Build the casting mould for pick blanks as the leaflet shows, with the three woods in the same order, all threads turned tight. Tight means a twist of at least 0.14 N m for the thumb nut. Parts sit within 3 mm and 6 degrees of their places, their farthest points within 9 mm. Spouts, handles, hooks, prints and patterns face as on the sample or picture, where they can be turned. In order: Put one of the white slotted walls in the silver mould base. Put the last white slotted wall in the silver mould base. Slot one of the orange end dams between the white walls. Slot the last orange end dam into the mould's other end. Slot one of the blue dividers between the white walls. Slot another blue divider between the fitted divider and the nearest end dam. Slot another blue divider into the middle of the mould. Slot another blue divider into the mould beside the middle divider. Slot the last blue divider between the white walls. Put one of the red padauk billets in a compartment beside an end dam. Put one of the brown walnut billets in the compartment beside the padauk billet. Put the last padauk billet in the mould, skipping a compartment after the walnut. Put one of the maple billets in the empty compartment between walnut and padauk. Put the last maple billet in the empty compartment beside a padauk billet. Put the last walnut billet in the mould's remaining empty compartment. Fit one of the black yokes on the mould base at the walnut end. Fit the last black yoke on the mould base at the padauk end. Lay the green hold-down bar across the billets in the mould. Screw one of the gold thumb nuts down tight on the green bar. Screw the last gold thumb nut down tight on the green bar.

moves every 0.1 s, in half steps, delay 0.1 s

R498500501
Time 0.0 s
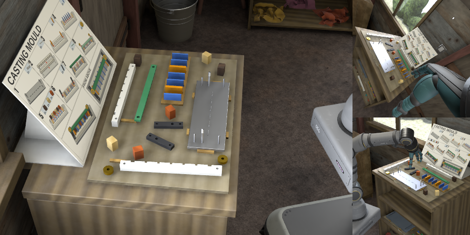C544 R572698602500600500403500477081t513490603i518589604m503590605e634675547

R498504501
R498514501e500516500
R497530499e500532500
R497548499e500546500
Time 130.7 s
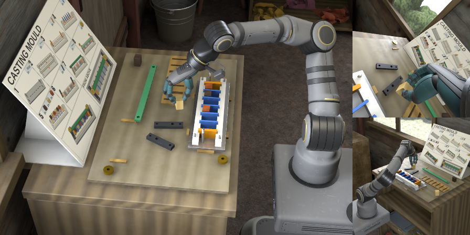C544 R501750536499600500401499488015t513525604i520553605m506553605e595724569

R599500557500536497500
R576508543500528500500
R548518529500518500500
R523516515
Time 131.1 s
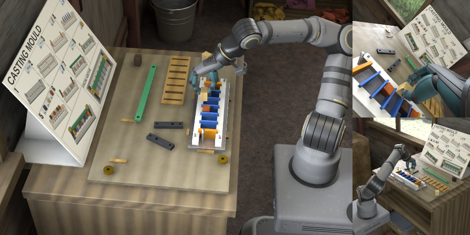C544 R517751545499600500400499508015t513525604i520553605m506553605e614726569

R509508506499504498500
R501502502
hold
hold
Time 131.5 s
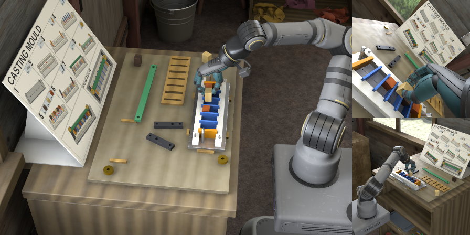C544 R519753547500600500401500511015t513525604i520553605m506553605e618728569

R497498500502500499500
hold
hold
R498500501
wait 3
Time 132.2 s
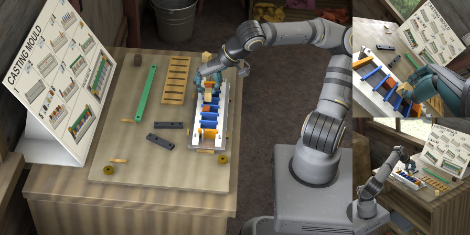C544 R519753547500600500401500511015t513525604i520553605m506553605e617727569

hold
R497500500
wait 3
R499508498500500503500
R498514497498500504500
R498520497498500504500
R497524500
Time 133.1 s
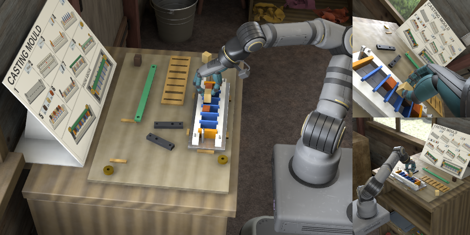C544 R519754546499600500401499511015t513525604i520553605m506553605e618728569

R497530500
R497534500
R497530500
R498524501
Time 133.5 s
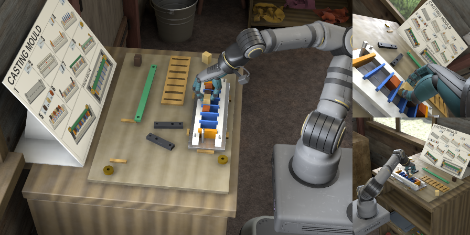C544 R518759546498600499401498511015t513525604i520553605m506553605e619729570

R498514501
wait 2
Rt501511497i500495498m499495498
Rt500504499i500498499m500498499
R497500500t500499500i500501500m500501500
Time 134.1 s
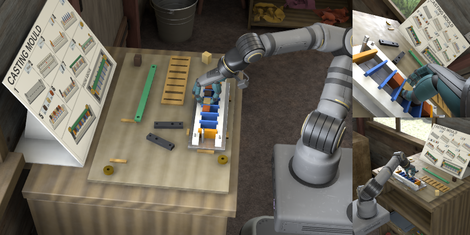C544 R518762546498600499401498511016t513524604i520553605m505553605e619729570

Rt500499500i500501500m500501500
Rt500498500i500502500m500502500
Rt500498500i500503500m500503500
Rt500495500i500508500m500507500
Rt500494500i500510500m500507500
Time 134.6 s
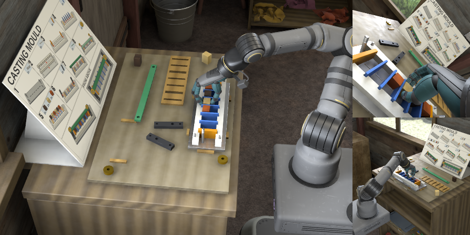C544 R518762546498600499401498511021t513522604i520555605m506555605e619729570

Rt500496500
Ri500503500
hold
Ri500499500
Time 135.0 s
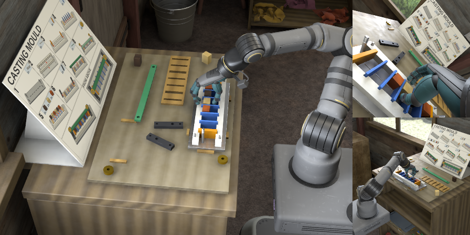C544 R518762546498600499401498511033t513517604i520564605m506562605e619729570

R500496500m500501501
R500478503500498500500
R500458507500496500500
R499446533500486500500
R501450559500474500500
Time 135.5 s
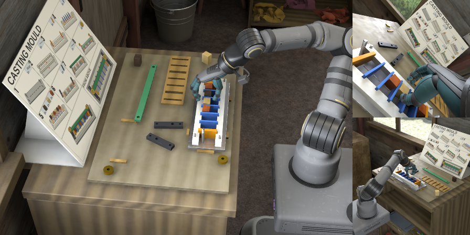C544 R518758547498600499400498509034t513516604i520563605m506563606e619729570

R501468583502462499500
R501486593502456499500e480562547
R501498596502456499500
R501502596502456499500
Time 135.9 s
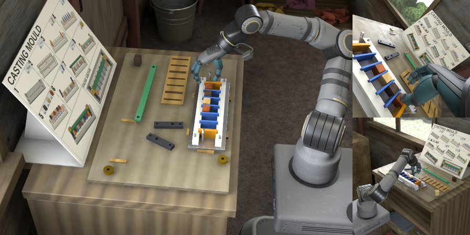C544 R519752561498600499401498487034t513516604i520563605m506563606e616736576

R502502595502456499500
R502500595502456499500
R502500595502456499500
R502500595502456499500
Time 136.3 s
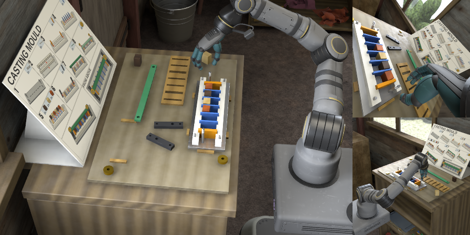C544 R519752578499600499408499460034t513516604i520563605m506563606e610745582

R502500595502456499500
R502504595502456499500
R501512593502456499500
R501522586502458499500
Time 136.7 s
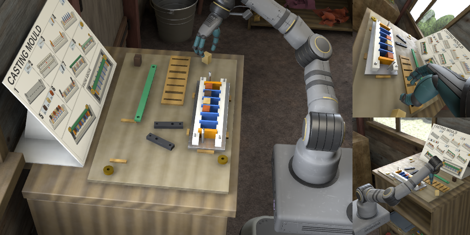C544 R520753596500600499422499437034t513516604i520563605m506563606e599747584

R502534563502470499500
R502540536503482500500
R501532514
hold
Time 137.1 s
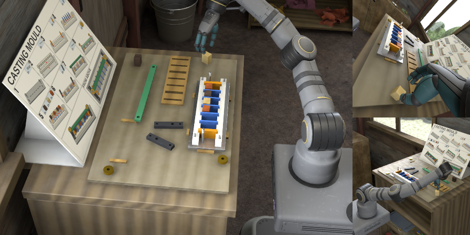C544 R521759606500600499435499424034t513516604i520563605m506563606e588748583

R499504498502500499500
hold
hold
hold
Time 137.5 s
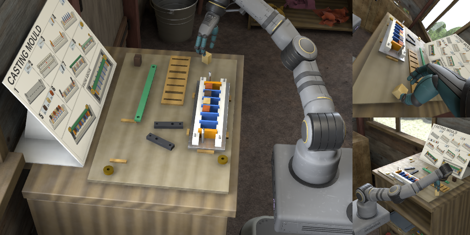C544 R521760606500600500435500424034t513516604i520563605m506563606e588749583

R498498501
R498506501t500504501i500496501m500494500
R500518500500502500500
R500526500t500504500i500495500m500494499
R500524500t500505500i500493500m500494500
R500516500t500505500i500493500m500494500
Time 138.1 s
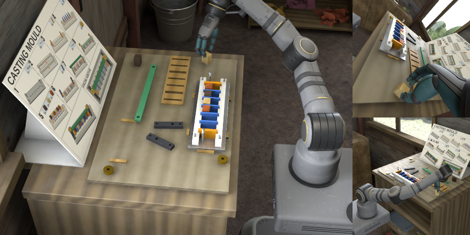C544 R521763606500600500435500424026t513520605i520559606m506557605e590750584

R499508498i500494500m500495500
Rt500499500i500493500m500499500
Rt500505499i500497499m499498499
Rt501512497i499496498m499495498
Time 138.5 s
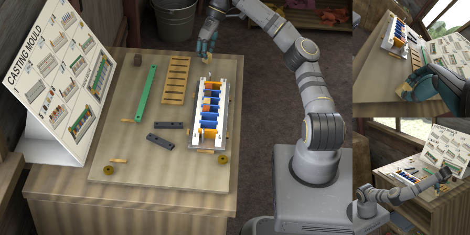C544 R521765606500600500434500425018t513522605i520552606m506552606e591751585

Rt502519494i499494497m499493496
Rm500492496
R500496500i499491498m500491497
R499480498i498491497
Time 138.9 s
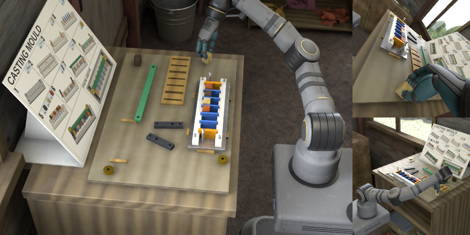C544 R521765606500600500434500425015t513524604i520552605m505552605e591751585

R499458498
R497430485500506500500m499491496
R498408464500514500500
R496406434500524500500e533446481
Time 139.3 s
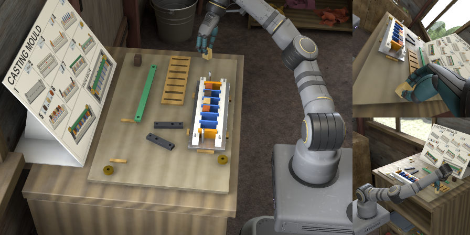C544 R520759606500600500434500425015t513524604i520552605m505552606e589747583

R495424405500534500500
R494456383500542500500
R493480372500546500500
R493494369498548501500
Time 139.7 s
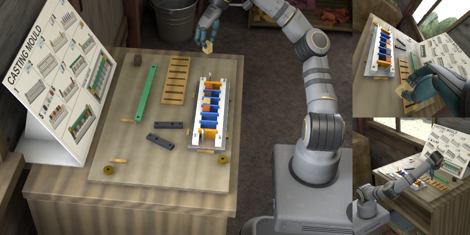C544 R520745591500600501421500439015t513524604i520552605m505551605e598739580

R493500369498548501500e572466470
R495500368498548501500e559460462
R492500367498548501500e545452453
R492500367498548501500e535444442
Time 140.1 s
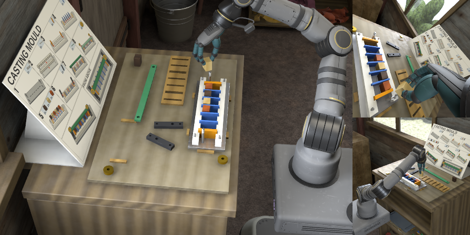C544 R519744568500600501406500465015t513524604i520552605m505551605e611732575

R492502367498548501500e518444443
R493508372498546501500e509446441
R494522376498544501500e502448439
R494538400497536500500
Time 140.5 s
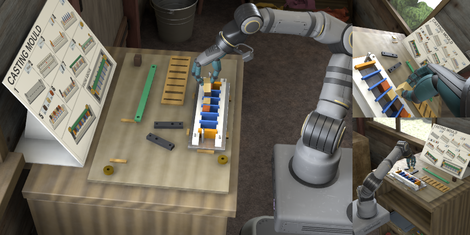C544 R518744544500600501400500494015t513524604i520552605m505551605e616722564

R496550436497524500500
R497544472
R500528493500504500500
hold
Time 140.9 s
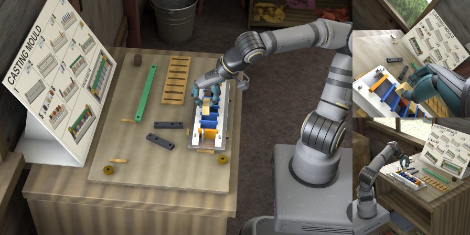C544 R517752530500600500401500511015t513524604i520552605m505551605e616716557

hold
Rt500517495
hold
hold
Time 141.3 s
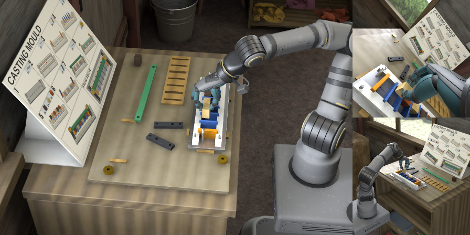C544 R517753530500600500401500511015t513524604i520552605m505551605e616716557

hold
hold
hold
R497504500501496502500
R496510498502494503500
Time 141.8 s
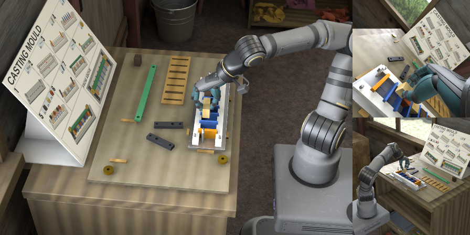C544 R517753530500600500401500511015t512524604i519552605m505551605e616716557

R496518498
R497524500
R496530501
R496534501
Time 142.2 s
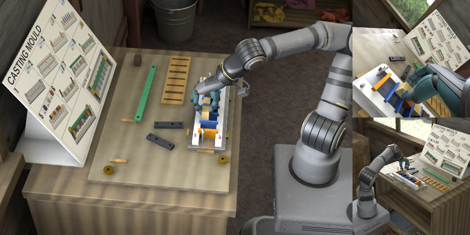C544 R517756530499600501400498509015t512524604i519552605m505551605e616717557

R496532501
R498526501
R498516501
hold
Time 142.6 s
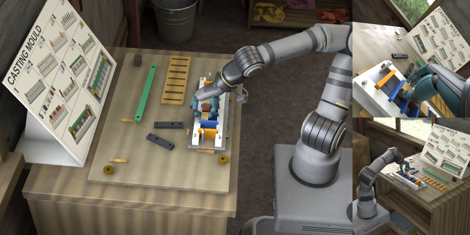C544 R516761530499600501400498509015t512524604i519552605m505551605e616717557

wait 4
R498500501t501509498i500496499m500496498
Rt500501500i500499500m500499500
Rt500499500i500501500m500501500
R498496501t500499500i500502500m500502500
R498478501t500498500i500502500m500502500
R493460508t500498500i500503500m500503500
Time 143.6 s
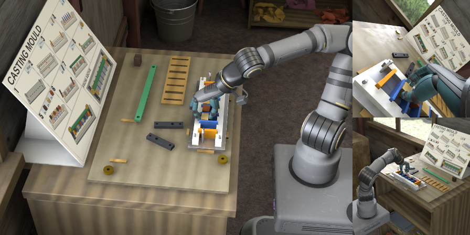C544 R516762530499600501400499509019t512521605i520553605m505553605e617717557

R475456533501500502500t500493500i500508500m500509500
R454464563501502504500t501495500i500508500
R438478588501504504500
R432490600502504506500
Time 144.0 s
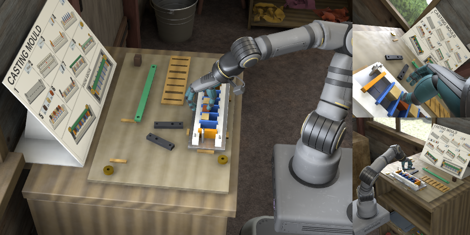C544 R513755535498600501400498509031t512517605i520560605m505560605e614717558

R430498604502504506500
R430500604500504507500
R430502604500504507500
R428502602501504509500
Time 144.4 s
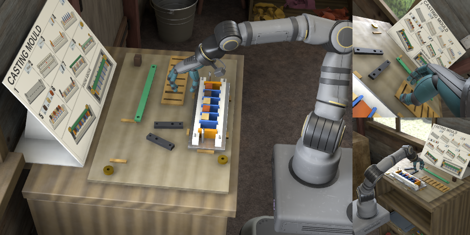C544 R500754553495600502401494511034t513516605i520562605m505562605e607716560

R427502603501504509500
R427500603501504509500
R428500602500504507500
R428500602502504506500
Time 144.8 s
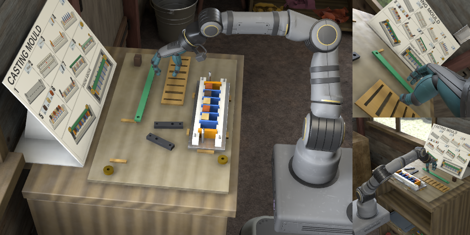C544 R487754571490599502401490513034t513516605i520562605m505562605e596720565

R428502602502504506500
R428504602501504509500
R430508601501504509500
R434512593500504507500
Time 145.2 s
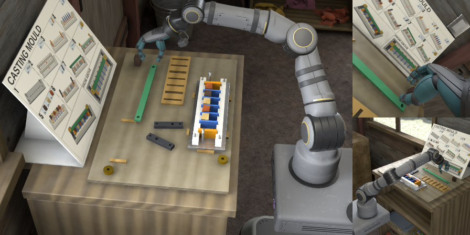C544 R475754589486599502402486515034t513516605i520562605m505562605e582728570

R451528568
R471538538
R487530517501502502500
hold
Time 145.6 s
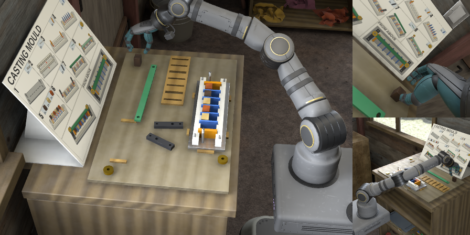C544 R466758602484599502403484517034t513516605i520562605m505562605e569737570

hold
hold
hold
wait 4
R502514499t500506500i500495500m500495500
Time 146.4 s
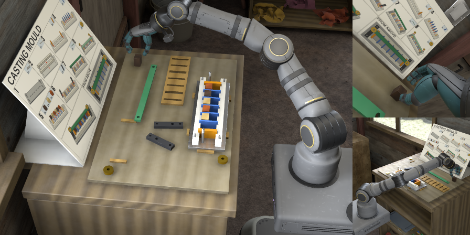C544 R465760603483599503403483518034t513516605i520562605m505562605e569738571

R502528499500498500500
R502532499t500506500i500494500m500494500
R500524500t500505500i500494500m500494500
Rt500505500i500494500m500494500
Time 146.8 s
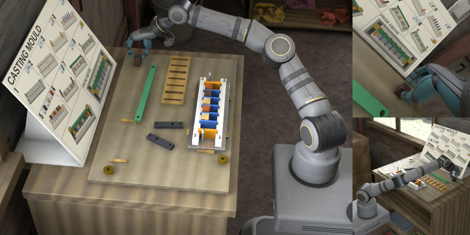C544 R465764603483599503403483517022t513522605i520557606m505557606e570738572

R500506500t500505500i500494500m500494500e502508506
R500502500t500503499i500498499m500498499
Rt501509497i499496498m500496498
Rt501515495i499493498m500494497
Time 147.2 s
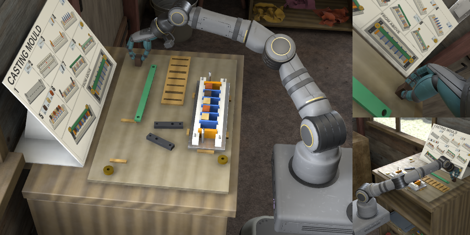C544 R465765603483599503403483517017t513523605i520553606m505553606e571739573

Rt501517495i499492498m500493497
R500496500i499491498m500492497
R500490500i499491497
R500470497
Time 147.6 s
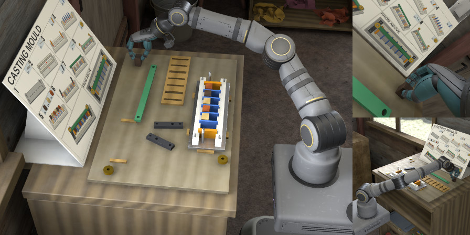C544 R465765603483599503403483517015t513525604i520553606m506553605e571739573

R504448492t502516495
R519430469
R535424442500498500500
R553442414
